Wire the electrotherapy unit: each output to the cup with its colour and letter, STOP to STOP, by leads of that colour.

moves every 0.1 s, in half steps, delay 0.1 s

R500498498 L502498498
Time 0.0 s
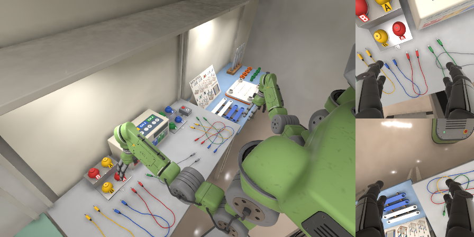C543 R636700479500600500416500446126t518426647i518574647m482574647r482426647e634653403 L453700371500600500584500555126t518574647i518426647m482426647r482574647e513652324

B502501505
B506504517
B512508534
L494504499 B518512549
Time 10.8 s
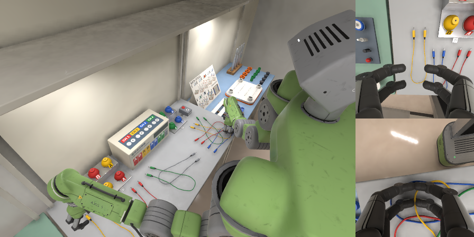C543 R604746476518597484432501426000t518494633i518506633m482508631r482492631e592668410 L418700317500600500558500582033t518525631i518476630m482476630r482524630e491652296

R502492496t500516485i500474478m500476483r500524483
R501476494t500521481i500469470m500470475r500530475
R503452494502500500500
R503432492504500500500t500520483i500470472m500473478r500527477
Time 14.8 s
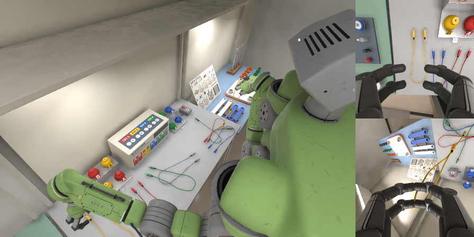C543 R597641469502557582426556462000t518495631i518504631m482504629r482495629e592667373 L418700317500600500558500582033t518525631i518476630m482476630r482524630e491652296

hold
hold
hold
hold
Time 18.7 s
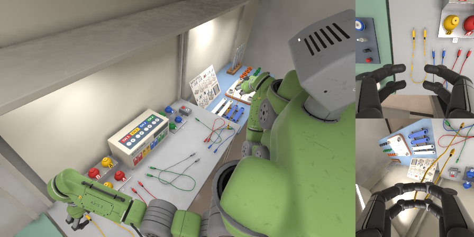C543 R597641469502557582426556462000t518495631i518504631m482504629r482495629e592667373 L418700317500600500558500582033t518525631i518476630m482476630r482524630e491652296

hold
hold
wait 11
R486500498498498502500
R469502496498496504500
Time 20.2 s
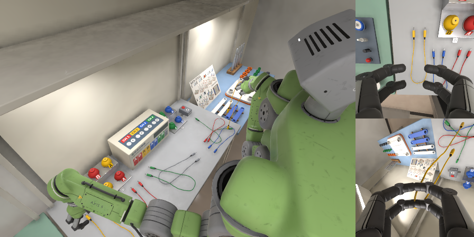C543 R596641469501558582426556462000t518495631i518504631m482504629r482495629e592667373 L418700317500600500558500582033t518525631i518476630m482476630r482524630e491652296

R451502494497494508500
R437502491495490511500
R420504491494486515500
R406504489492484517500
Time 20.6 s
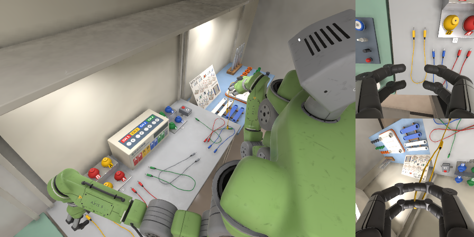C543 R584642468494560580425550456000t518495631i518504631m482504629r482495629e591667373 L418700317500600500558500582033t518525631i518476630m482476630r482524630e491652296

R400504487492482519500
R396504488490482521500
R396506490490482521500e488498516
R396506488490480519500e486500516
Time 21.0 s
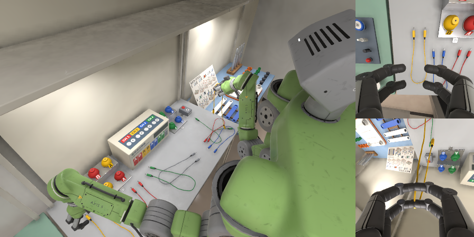C543 R558643465473563573425535443000t518495631i518504631m482504629r482495629e588666376 L418700317500600500558500582033t518525631i518476630m482476630r482524630e491652296

R400512485492482517500e485502514
R401520483492484515500
R407534479491486507500
R414548474490488497500
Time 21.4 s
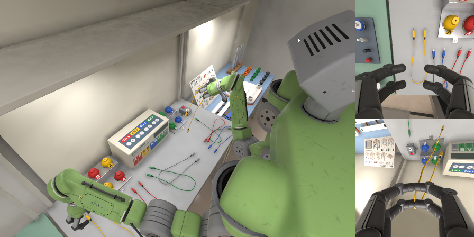C543 R536648461460565565430524433000t518495631i518504631m482504629r482495629e585667378 L418700317500600500558500582033t518525631i518476630m482476630r482524630e491652296

R426564466491492489500
R435572459490494485500
R440572451490494485500
R443568444490494485500
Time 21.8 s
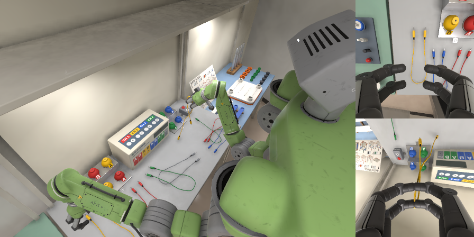C543 R521663453464573558436525428000t518495631i518504631m482504629r482495629e582670375 L418700317500600500558500582033t518525631i518476630m482476630r482524630e491652296

R444566438488494485500
R444560434488496485500
R444558432488496485500
R446560432486494485500
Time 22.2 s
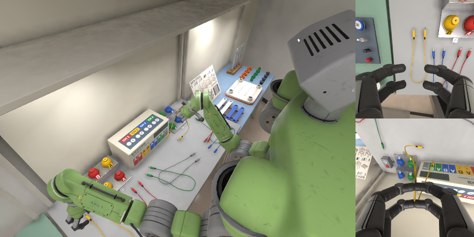C543 R510676441471580552440527424000t518495631i518504631m482504629r482495629e581670373 L418700317500600500558500582033t518525631i518476630m482476630r482524630e491652296

R456566433486494485500
R470572435486494484500
R493582438484490480500m500473478
R516586448483488478500
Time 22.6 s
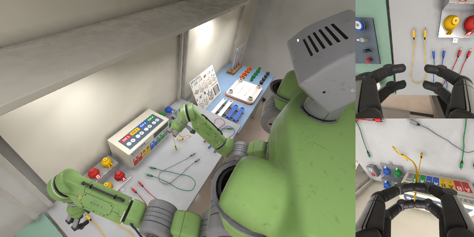C543 R502691426480588542447526419000t518495631i518504631m482505629r482495629e577671372 L418700317500600500558500582033t518525631i518476630m482476630r482524630e491652296

R535586456481488476500
R550584460481488476500
R560578461481488478500
R568572458482492480500
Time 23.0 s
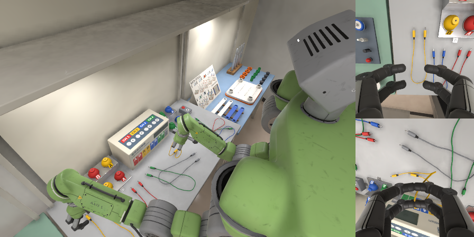C543 R510710416493595529459524412000t518495631i518504631m482505629r482495629e581673369 L418700317500600500558500582033t518525631i518476630m482476630r482524630e491652296

R573562455482496484500
R575554455482498486500
R568544460484498488500e544498481
R559534467489500491500e538496481
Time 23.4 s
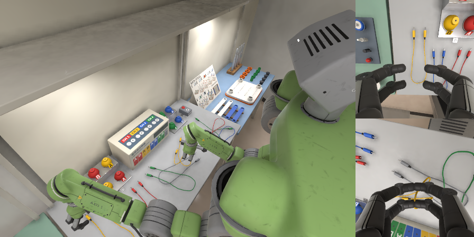C543 R525723406504599516465516408000t518495631i518504631m482505629r482495629e591675365 L418700317500600500558500582033t518525631i518476630m482476630r482524630e491652296

R546524477493500495500e531498486
R532518484496500496500e521500490
R517510490
hold
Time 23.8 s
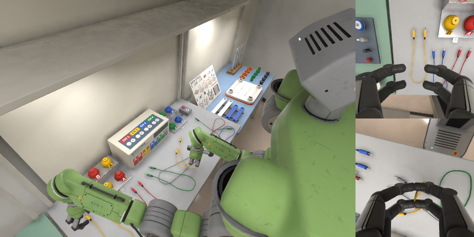C543 R534729401507599511465513407000t518495631i518504631m482505629r482495629e599674361 L418700317500600500558500582033t518525631i518476630m482476630r482524630e491652296

hold
hold
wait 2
R502504500e496504500 L504504500e498508500
R502518500e496516500 L502518500e498522502
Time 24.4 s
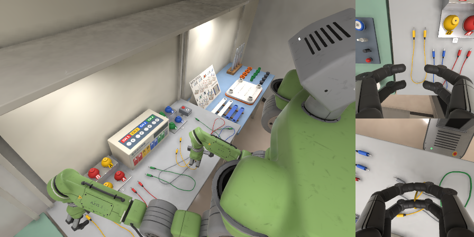C543 R534729401507599511465513407000t518495631i518504631m482505629r482495629e599675361 L418700317500600500558500582033t518525631i518476630m482476630r482524630e491652296

R502534500e498530500 L502534500e500532500
R502544500e498538500 L502542500e500538500
R502542500e498538500 L502540500e500540500
R502536500e498538500 L502534500e498538500
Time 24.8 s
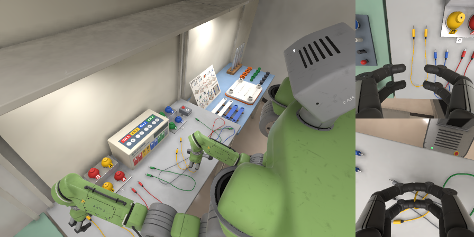C543 R534738401508599511465513407000t518495631i518504631m482505629r482495629e599682361 L418709317500600500558500582033t518525631i518476630m482476630r482524630e491660296

R502536500e498538500 L502534500e498536500
R502536500e498538500 L502536500e500536500
R502530500e498536500 L502530500e498534500
R502518500e496528502 L502516500e498526500
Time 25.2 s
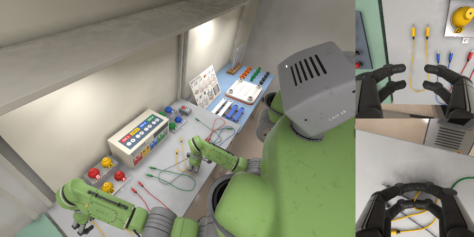C543 R534745401507599511465513407000t518495631i518504631m482505629r482495629e599690361 L418717317500600500558500582033t518525631i518476630m482476630r482524630e491668296

hold
hold
hold
hold
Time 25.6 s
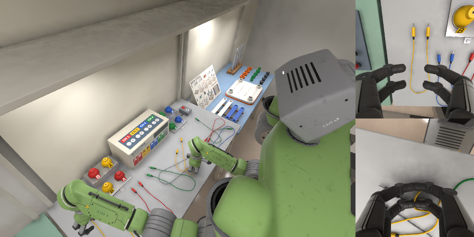C543 R534746401507599511465513407000t518495631i518504631m482505629r482495629e599692361 L418717317500600500558500582033t518525631i518476630m482476630r482524630e491669296

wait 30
L504498502
Rt500516486i500474477m500478482r500523481 L514502516500502500500
Rt500501496i500492491m500494494r500507493 L524506533500506500500
R502498500t500485499i500513498m500514500r500487500 L529508545500526500500
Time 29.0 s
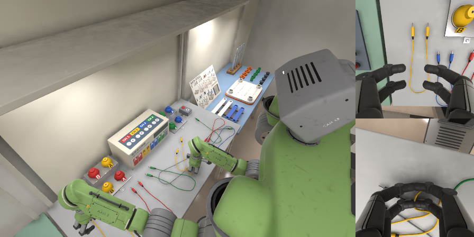C543 R534746401507599511465513407000t518495630i518504631m482505629r482495629e599692361 L420718319500600500559500581033t518525631i518476630m482476630r482524630e493670298

Rt500481502i500520500m500520502r500481502 L534510552498550500500
R502498500t500483503i500520502m500523503r500478502 L541512556498568500500
R502494500t500491502m500514503r500487502 L543510555498578500500
R502478500m500505500r500495500 L542510553498582500500
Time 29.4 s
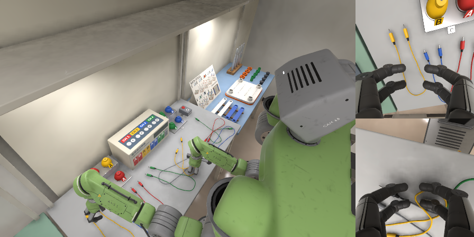C543 R534746401507599511465513407028t518477632i518521630m482523630r482477630e599691361 L427720330499600499586501552033t518525631i518476630m482476630r482524630e497673301

R500460502498500500500m500499500 L542508551498582498500e518524518
R497440512496500500500t500500499r500501500 L544510545498582498500
R491426529494500503500 L541510542498582498500
R482422556491500505500 L539510540498582498500
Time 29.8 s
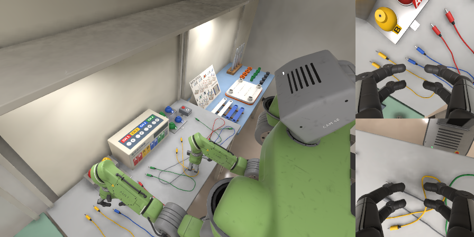C543 R534738402507599510465512407033t518475632i518524631m482525630r482474630e597689362 L435722340498600497600502500033t518525631i518476630m482476630r482524630e501677304

R473428582487500506500 L539510538498584498500
R471440594489500507500 L538508536496584498500
R472458590493500507500 L536508534496582498500
R481482563496500504500e469486532 L536508532496582496500e512520513
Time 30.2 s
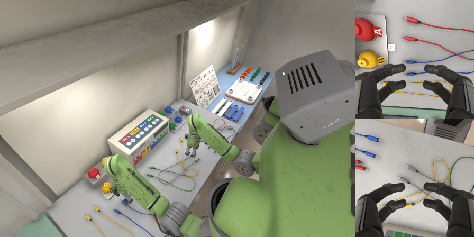C543 R528723418502600502465502406033t518475631i518524631m482524630r482475631e585682371 L443725348497600496581500441033t518525631i518476630m482476630r482524630e505681306

R492500533 L536508530496582496500
R497506512 L533508528496582496500
R499504506 L532508531496582496500
L530512531496582496500
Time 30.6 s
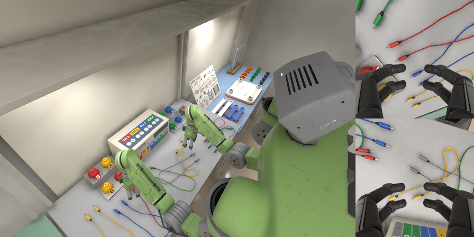C543 R525721428501600500465500406033t518475631i518524631m482524630r482475631e579680377 L450727355496600494532496405033t518525631i518476630m482476630r482524630e508685309

R500500500 L530514533496584496500
L528516537496582496500
L526520537494580497500
L524526535496572498500
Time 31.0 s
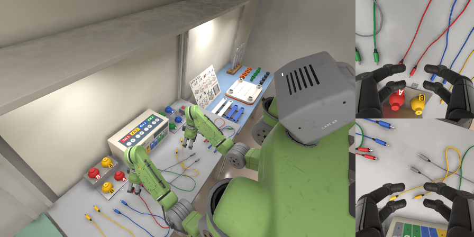C543 R525722428501600500465500406033t518475631i518524631m482524630r482475631e579680377 L457731364494600493464491407033t518525631i518476630m482476630r482524630e510688313

L519530528496560498500
L512530517498536498500
L505528505500514498500
L502522500500504500500
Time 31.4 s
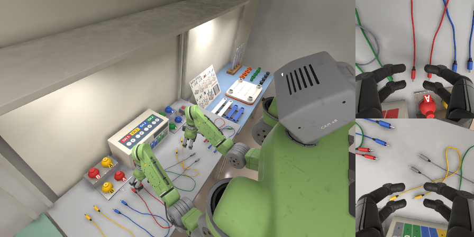C543 R525722428501600500465500406033t518475631i518524631m482524630r482475631e579680377 L460737369493599492433490427033t518525631i518476630m482476630r482524630e511690315

L500512498
hold
hold
L502500498
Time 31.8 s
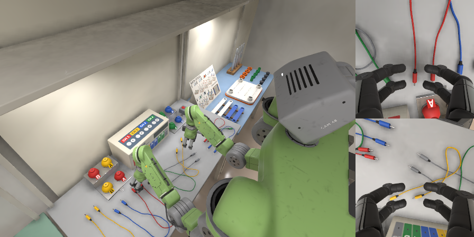C543 R525722428501600500465500406033t518475631i518524631m482524630r482475631e579680377 L460739370493599492432489427033t518525631i518476630m482476630r482524630e511691314

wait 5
R500498498
hold
hold
hold
L498520496500502500500t500493500i500505500m500505500r500495500
L495538495
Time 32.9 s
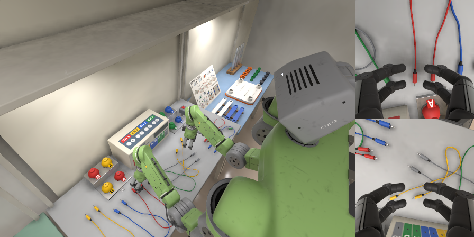C543 R525722428501600500465500406033t518475631i518524631m482524630r482475631e579680377 L460740370493599492432489427033t518525631i518476630m482476630r482524630e511691314

L495540495502502500500
L498528496i500505500m500505500r500495500
L500514496t500499500i500505500m500505500r500495500
Lt500498500r500495500
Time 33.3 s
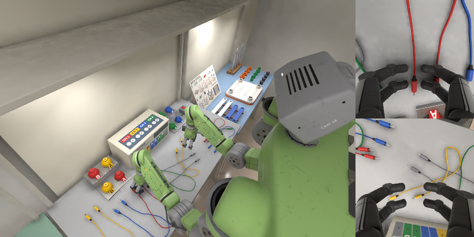C543 R525722428501600500465500406033t518475631i518524631m482524630r482475631e579680377 L459747369493600493431490428020t518518631i518482630m482482630r482519630e511693313

Lt500497500i500504501m500504501r500495500
Lt500497500i500504501m500504501r500495500
Lt500496500i500504501m500504501r500495500
Lt500496500i500504501m500504501r500495500
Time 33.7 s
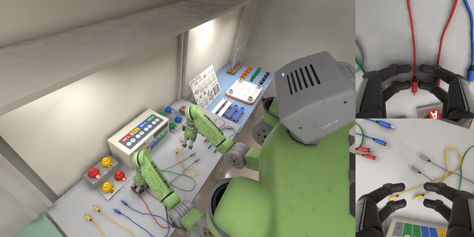C543 R525722428500600500465500406033t518475631i518524631m482524630r482475631e579680377 L459747369493600493431490428012t518515631i518487630m482487630r482513631e511693313

Lt500496500i500504501m500499501r500501500
Lt500496500i500504501r500501500
Lt500496499i500504500
Lt500496500i500504501
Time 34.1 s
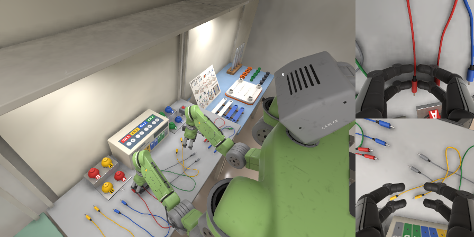C543 R525722428501600500465500406033t518475631i518524631m482524630r482475631e579680377 L459747369493600493431490428002t518510631i518492630m482487630r482513631e511693313

Lt500496500i500504501
Lt500496500i500504501
Lt500495499i500505500
Lt500495496i500507496m500506497r500493496
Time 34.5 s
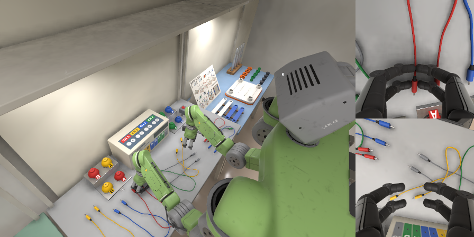C543 R525722428500600500465500406033t518475631i518524631m482524630r482475631e579680377 L459747369493600493431490428000t518508632i518493631m482487630r482513631e511693313

Lt500488490i500518487m500518489r500481488
Lt500481484i500527477m500527480r500472479
Lt500480483i500529475m500528478r500472478
L502498498m500527479
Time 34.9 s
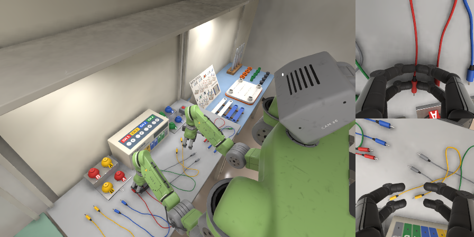C543 R525722428501600500465500406033t518475631i518524631m482524630r482475631e579680377 L459748369493600493431490428000t518507631i518494630m482489629r482510629e511693313

L502482498r500473479
L504462500
L507448505502498500500
L514448513504494500500
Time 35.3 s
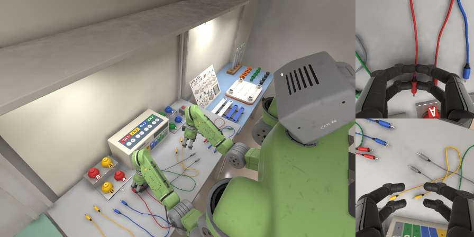C543 R525722428501600500465500406033t518475631i518524631m482524630r482475631e579680377 L459744369493599493431490428000t518507631i518494630m482489629r482510629e511692313

L524450529504494498500
L536458548504494496500
L552476570505494493500
L558496584507492493500
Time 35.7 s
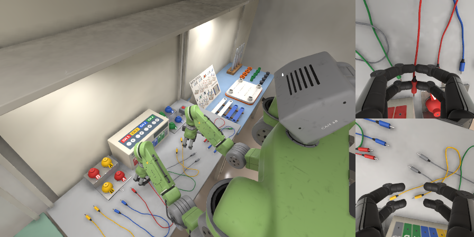C543 R525722428501600500465500406033t518475631i518524631m482524630r482475631e579680377 L464734375494600496434493425000t518507631i518494630m482489629r482510629e511688317

L541514576507492495500
L513522559505490495500
L481518548504490496500
L460508541504492498500
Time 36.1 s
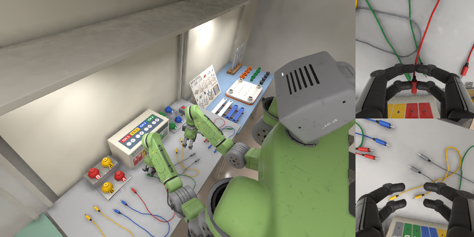C543 R525722428501600500465500406033t518475631i518524631m482524630r482475631e579680377 L472736392499600499439498421000t518507631i518494630m482489629r482510629e511684326

L459500531504494500500
L470498520
L481498510
L488498503
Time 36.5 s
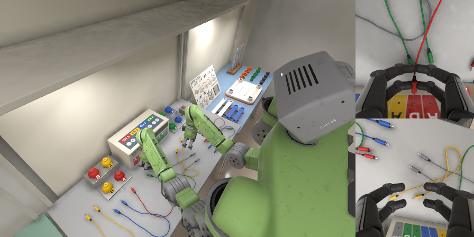C543 R525722428501600500465500406033t518475631i518524631m482524630r482475631e579680377 L465737399500600500442500418000t518507631i518494630m482489629r482510629e505679333

Le495504507
hold
hold
hold
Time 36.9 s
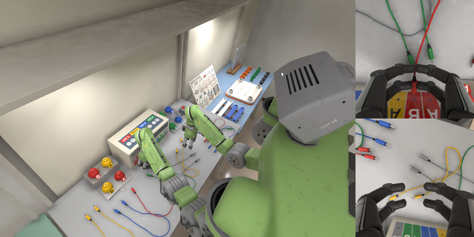C543 R525722428500600500465500406033t518475631i518524631m482524630r482475631e579680377 L463737400500600501442500418000t518507631i518494630m482489629r482510629e504679334

hold
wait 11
L490498503
L483498510
L481498510
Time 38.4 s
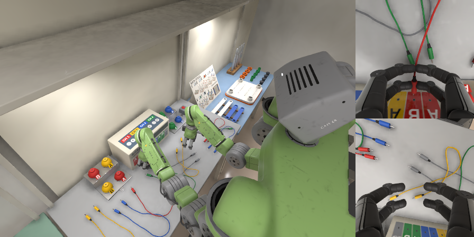C543 R525722428501600500465500406033t518475631i518524631m482524630r482475631e579680377 L462737400500600501442500418000t518507631i518494630m482489629r482510629e503678334

L487500508
L492498503
hold
hold
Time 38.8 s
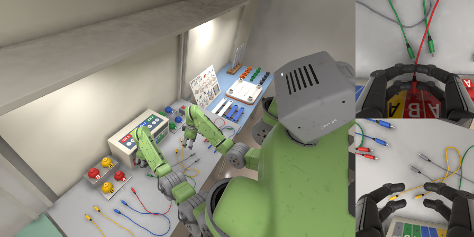C543 R525722428500600500465500406033t518475631i518524631m482524630r482475631e579680377 L459737402500600501442500418000t518507631i518494630m482489629r482510629e501675337

hold
L491498505
L483498510
L483498510
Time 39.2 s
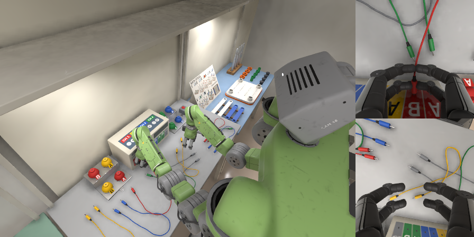C543 R525722428500600500465500406033t518475631i518524631m482524630r482475631e579680377 L459737403500600500442500418000t518507631i518494630m482489629r482510629e501675337

L487498508500500500500t500480483
Lm500527480
L491498505500500500500
hold
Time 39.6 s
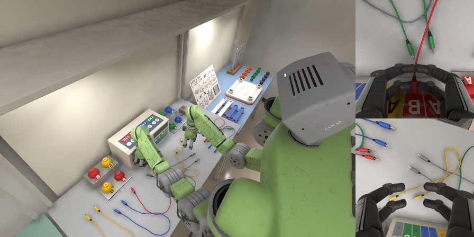C543 R525721428500600500465500406033t518475631i518524631m482524630r482475631e579680377 L458737404500600500442500419000t518507631i518494630m482489628r482510629e499673339

hold
L498498500
L504496496
L504498496
hold
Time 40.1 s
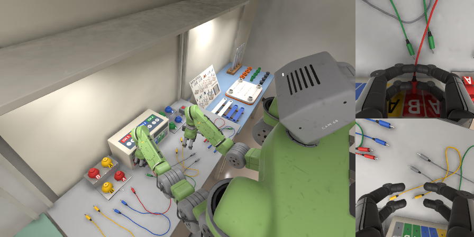C543 R525722428501600500465500406033t518475631i518524631m482524630r482475631e579680377 L458737403500600500442500419000t518507631i518494630m482489629r482510629e500674338

hold
L500498498t500480484i500528476r500474480
L498500500t500488489i500519484m500519487r500482487
Lt500504498i500499496m500501498r500499498
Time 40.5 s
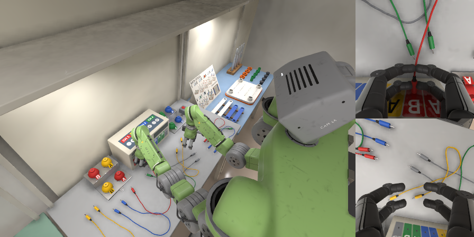C543 R525722428500600500465500406033t518475631i518524631m482524630r482475631e579680377 L458737403500600500442500419000t518507631i518494630m482489629r482510629e500673338

L500498500t500516500i500483500m500488502r500513502
L500498498t500518501i500480501m500485502r500515502
L502494498t500516502i500480502m500484502r500516502
L505480493t500506500i500491501m500492501r500508501
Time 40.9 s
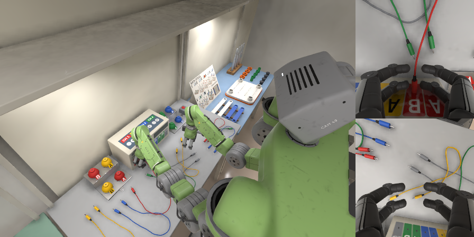C543 R525722428501600500465500406033t518475631i518524631m482524630r482475631e579680377 L458737404500600500442500419030t518524631i518478630m482477630r482523630e500673338

L511462487t500501500i500498500m500498500r500502500
L511454475500502500500t500498499
L508456465500504500500t500499500m500502500
L503466455500506500500t500499500
